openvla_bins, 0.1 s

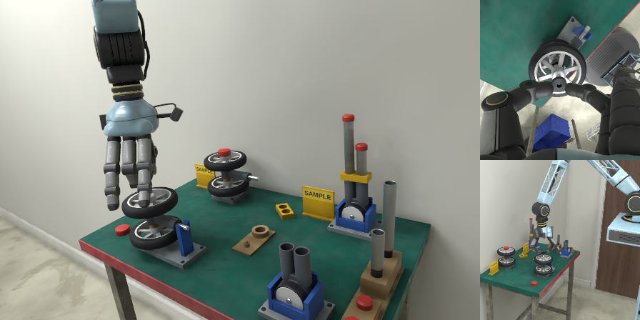R -204 48 719, 10 96 25, -3 25 -97, 17, tips 0 -22 158, 30 101 174, 0 18 161, -30 96 176. Camera 420, -11 -94 -33

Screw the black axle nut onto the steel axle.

129 130 128 128 128 128 4 128 128 128 128 128 128 128 128 128 128 128 128
